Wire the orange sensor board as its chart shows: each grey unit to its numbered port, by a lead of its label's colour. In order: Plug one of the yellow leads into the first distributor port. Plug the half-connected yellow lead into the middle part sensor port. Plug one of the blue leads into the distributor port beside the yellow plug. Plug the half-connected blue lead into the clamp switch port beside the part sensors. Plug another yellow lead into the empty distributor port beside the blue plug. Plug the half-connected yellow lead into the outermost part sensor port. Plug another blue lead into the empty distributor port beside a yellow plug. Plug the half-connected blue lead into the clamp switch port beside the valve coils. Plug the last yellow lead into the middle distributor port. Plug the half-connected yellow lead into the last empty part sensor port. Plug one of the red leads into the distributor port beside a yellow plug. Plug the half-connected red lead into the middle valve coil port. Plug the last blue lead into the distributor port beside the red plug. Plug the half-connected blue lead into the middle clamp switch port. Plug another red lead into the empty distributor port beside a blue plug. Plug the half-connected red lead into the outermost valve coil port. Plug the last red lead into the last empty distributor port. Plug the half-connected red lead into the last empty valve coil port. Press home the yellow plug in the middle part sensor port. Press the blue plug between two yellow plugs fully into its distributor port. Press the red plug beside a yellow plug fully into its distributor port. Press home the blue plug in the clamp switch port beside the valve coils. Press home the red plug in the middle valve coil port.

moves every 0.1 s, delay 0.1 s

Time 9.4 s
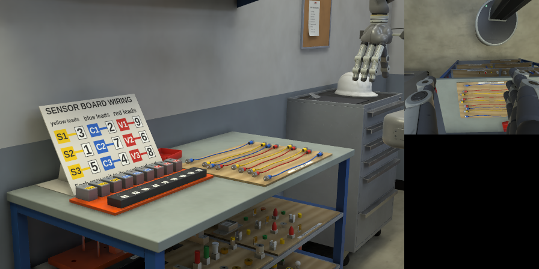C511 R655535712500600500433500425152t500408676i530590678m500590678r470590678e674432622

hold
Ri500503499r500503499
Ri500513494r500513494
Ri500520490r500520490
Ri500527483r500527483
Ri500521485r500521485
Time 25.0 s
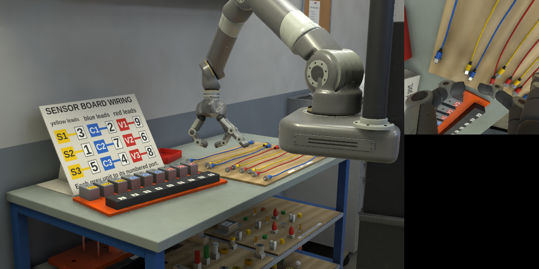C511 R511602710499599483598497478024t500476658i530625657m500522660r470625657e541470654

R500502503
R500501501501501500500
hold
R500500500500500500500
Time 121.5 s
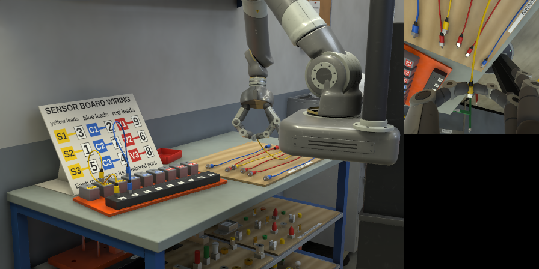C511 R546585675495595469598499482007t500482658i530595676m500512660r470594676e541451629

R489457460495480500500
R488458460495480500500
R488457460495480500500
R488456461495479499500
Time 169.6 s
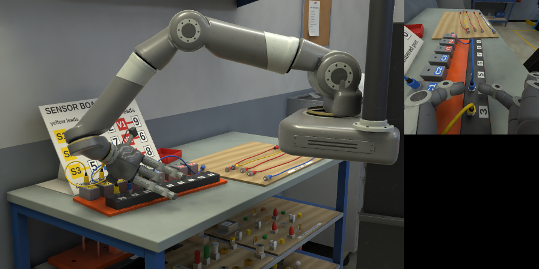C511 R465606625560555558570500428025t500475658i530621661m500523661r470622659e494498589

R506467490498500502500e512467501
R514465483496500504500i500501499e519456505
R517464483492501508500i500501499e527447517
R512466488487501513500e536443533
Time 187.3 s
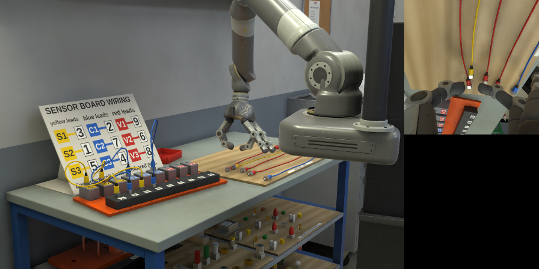C511 R534603705493598484585497448024t500475658i530624657m500523660r470624657e537466646

R500514501497501502500
R500521502496502503500
R500524502495502503500
R500523501497501502500
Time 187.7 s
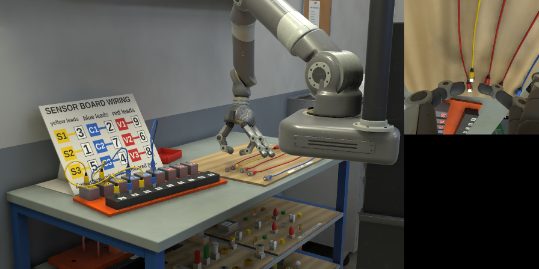C511 R533609706490598480585497447024t500475658i530624657m500523660r470624657e538470651

R500520500499500502500
R499515500500500501500
R500512500
R499509501
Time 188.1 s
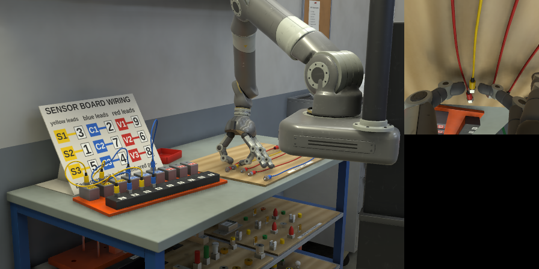C511 R533618706488597477584497446024t500475658i530624657m500523660r470624657e538477657

R499507501
hold
Rt500499502
Rt500498503
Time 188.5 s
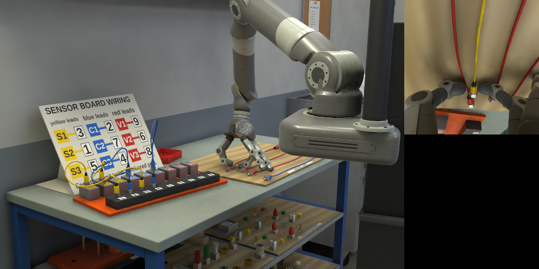C511 R533620706488597477584498446023t500477656i530625656m500523660r470624657e538479658

hold
hold
R501503500t500502502m500496500
Rt500503502
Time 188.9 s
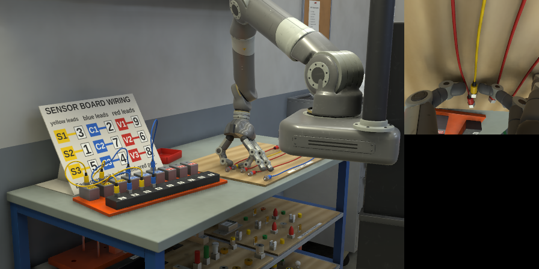C511 R533620706488597477584498446023t500477656i530625656m500523660r470624657e538479657

Rt500499502m500496501
Rt500497501m500495500
Rm500495500
Rt500497502m500495500
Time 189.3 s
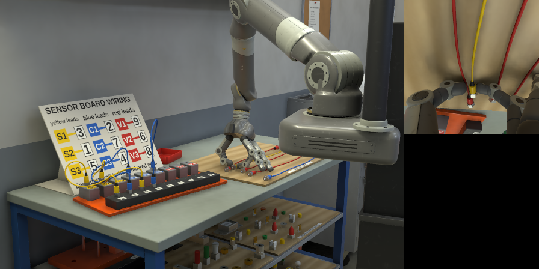C511 R532620706488597477584498446017t500478656i530625656m500518660r470624657e537479657

Rt500498502m500495500
Rm500495500
Rm500495500
Rt500500502m500499500
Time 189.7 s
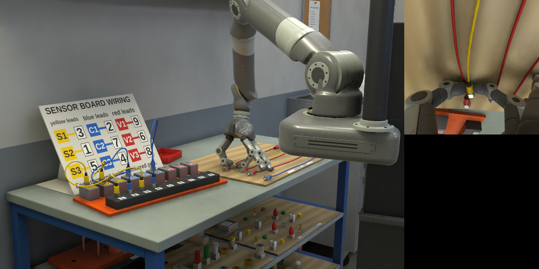C511 R533620706488597477584498446012t500477656i530625656m500512660r470624657e537479657

Rt500504500i500496503m500494497r500497502
Rt500508498i500493506m500489493r500493506
R501502500t500510497i500493506m500485491r500492506
R501499499i500493506r500492506
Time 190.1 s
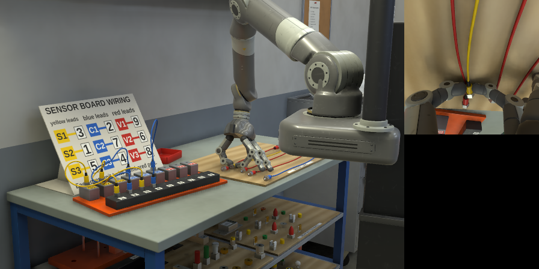C511 R533620706488597477584498446008t500478656i530624657m500509659r470621660e537479657

R501495499i500492506r500492506
R500490500t500509497i500492506m500486492r500492505
R500485500t500507498i500492506m500488494r500492505
R500482500t500504499i500492505m500492496r500492505
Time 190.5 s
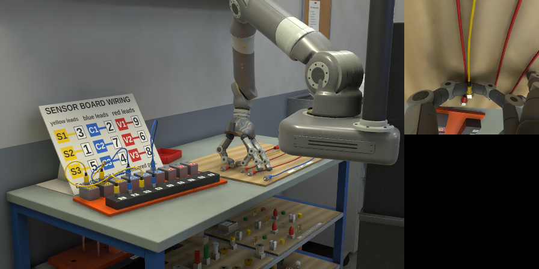C511 R533618706488597477584497446006t500480656i530617663m500509659r470611667e538477656

R500481500t500503499i500492505m500493496r500492505
R500485500i500492505m500493496r500492504
R500490500i500492505r500491504
Ri500492504
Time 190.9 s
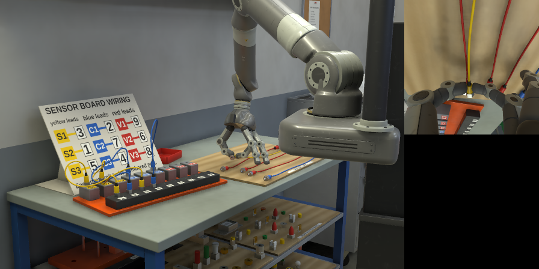C511 R533610706488597477584498446007t500480657i530607669m500510660r470601673e539472654

Ri500492504r500496502
Ri500493504
hold
hold
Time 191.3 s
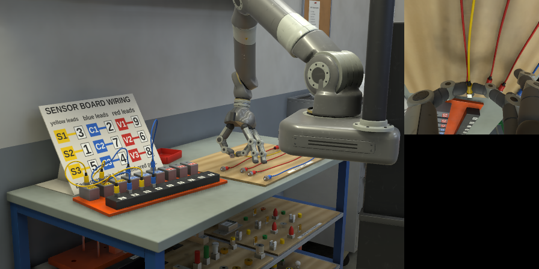C511 R533609706488597477584498446007t500480657i530598674m500510660r470595676e539472653

hold
hold
hold
R499494505499494501500
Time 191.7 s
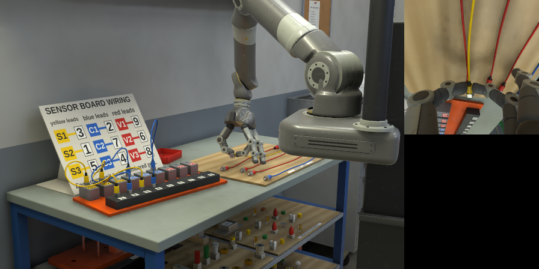C511 R533609706488597477584498446007t500480657i530595676m500510660r470594676e539472653

R497488511498487501500
R496481519497479502500
R494475525495472502500t500505498i500499500m500491495
R492470530494466502500t500506497m500490494
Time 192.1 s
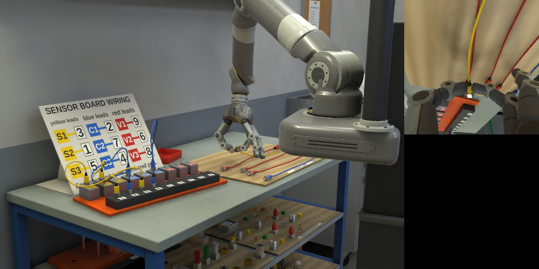C511 R532604711491596473593498463007t500480657i530595676m500510660r470594676e540473655

R491467533494463501500t500507497m500488493
R491465532493461500500t500508496m500487492
R492464530493460499500t500509496m500485491
R492462525493460498500
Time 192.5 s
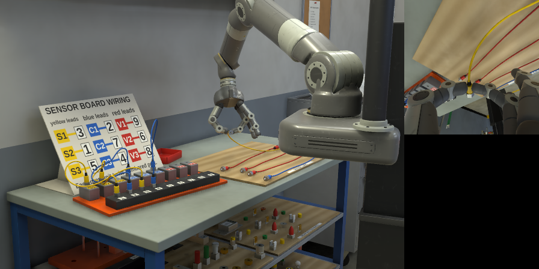C511 R529590724508593464598498517006t500480657i530594676m500510660r470594676e542482663

R491460518493460497500t500510496m500484491
R491458509493459496500
R492454500494457494500
R493451492495456493500
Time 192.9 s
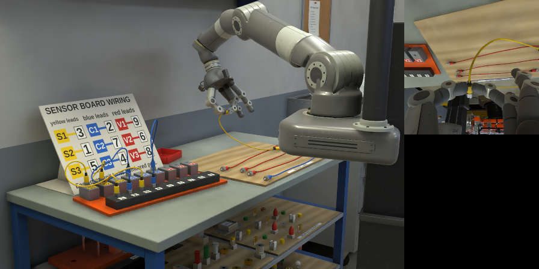C511 R526572733533589468570500571006t500481657i530594676m500510660r470594676e539491665

R492451484496456493500
R490455480498456493500
R487462481500456494500
R483470483500456496500e509448452
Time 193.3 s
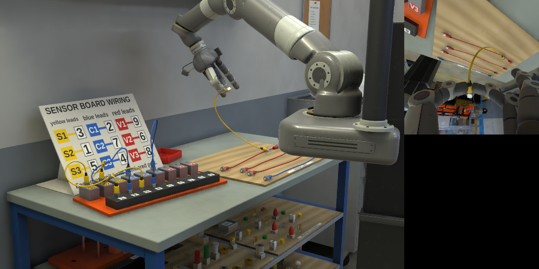C511 R523552728555583494512500599006t500481657i530594676m500510661r470594676e532473649

R478478486500455498500e518453458
R475485489499454500500
R472492490499455502500
R471497491498456503500
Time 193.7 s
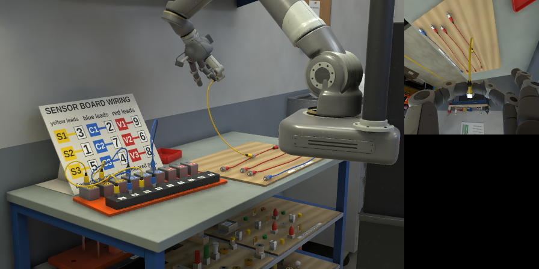C511 R514541724549582531446500584006t500481657i530594676m500510661r470594676e539452630

R471500492496456503500
R474504491495456503500
R478508487495455503500
R483510484494457502500
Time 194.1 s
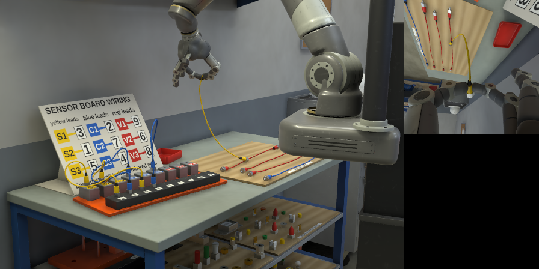C511 R501541720518585550405501532006t500481657i530594676m500510661r470594676e551441622

R489512482494461501500
R494515482494464501500
R499517479493467500500
R504519476493468498500
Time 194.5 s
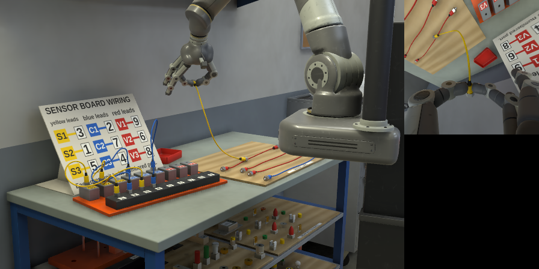C511 R494547712488589544404501472006t500481657i530594676m500510661r470594676e563437620

R506521474494468497500
R509524471494468496500
R513527467493467496500
R514532465493464495500
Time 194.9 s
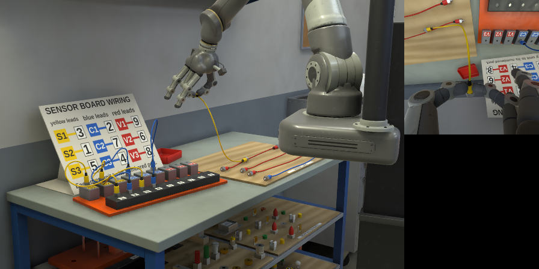C511 R496556700476593527429502430006t500481657i530594676m500510661r470594676e571436624

R515536463495460493500
R514540462496458493500e514513529
R512542464497457493500e510517533
R510544467499457494500
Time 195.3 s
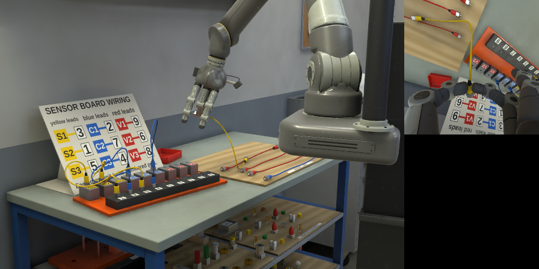C511 R503571684476597506481501402006t500481657i530594676m500510661r470594676e578440633

R507546470500458495500
R501543470503462491500e481522527
R494537470507468486500e465519517
R489528472510476483500e454516506
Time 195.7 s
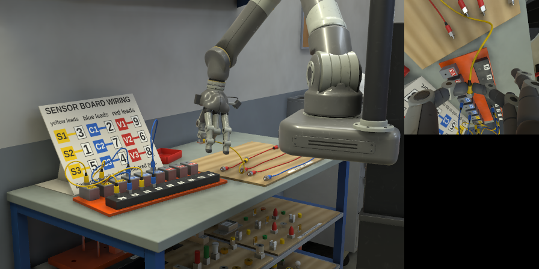C511 R506591670487599494544500410006t500481657i530594676m500510661r470594676e576449647

R486516476513486482500e448512495
R484507480515492482500e447511489
R483505481516494482500e447516489
R481504481518497481500e444523489
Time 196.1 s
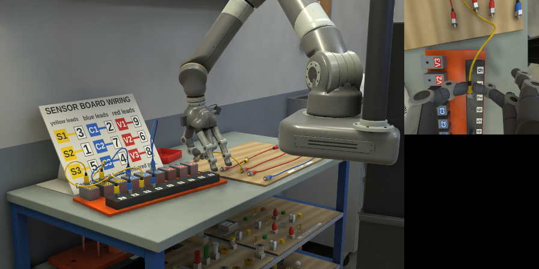C511 R501600659512599510567499425006t500481657i530594676m500510661r470594676e555455647

R479501480520499480500e438531486
R477499479522500479500e435538481
R476498478522500479500e433545474
R476499478522500479500e435549466
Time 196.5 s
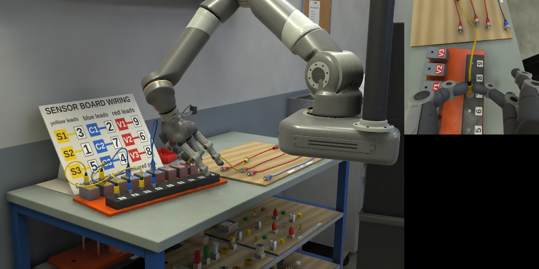C511 R493601652539585537570499428006t500481657i530594676m500510661r470594676e530468642

R477501477521500481500e441550459
R479504477516501486500e455542460
R481506480510501492500
R487505487
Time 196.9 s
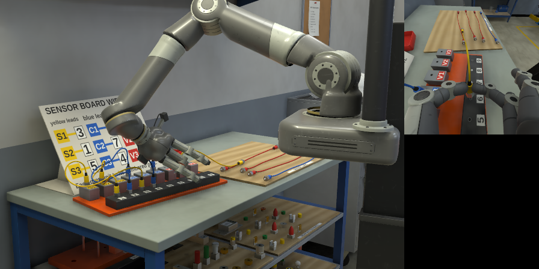C511 R483601642558559556570499428006t500481657i530594676m500510661r470594676e506488628

R492504492502500499500t500507496m500486492
R495503495t500504498i500499501m500491495r500499501
R496502497
hold
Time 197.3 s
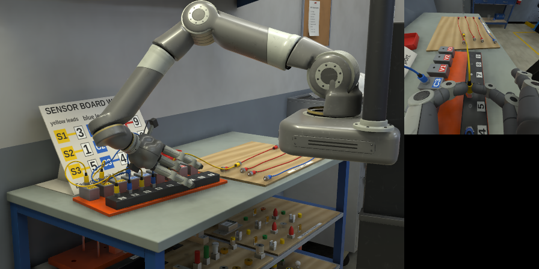C511 R479603638560554558569500428006t500481657i530594676m500510661r470594676e501494621

R500500499m500492495r500501500
Ri500501499
hold
hold
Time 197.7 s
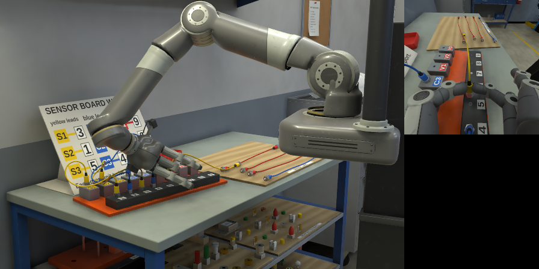C511 R479603638560554558569500428007t500480658i530594677m500510661r470595677e501494620

R497504496
R495507493
R495507494
R498506498
